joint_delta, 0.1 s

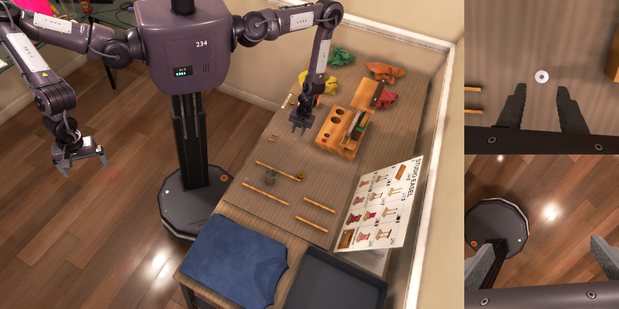R joints 12 118 -19 129 -68 17 125, 321 -400 1158, 0 0 -100, 0 -100 0, 110. L joints 45 97 -120 104 -16 -9 44, 129 494 850, 0 0 -100, 71 71 0, 34. Torso joints 899. Base. Camera 999 -154 2000, -57 21 -80, 30 95 3

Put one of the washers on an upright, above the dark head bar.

R499500502500499500500500 L487457486464528504516500 B500500500
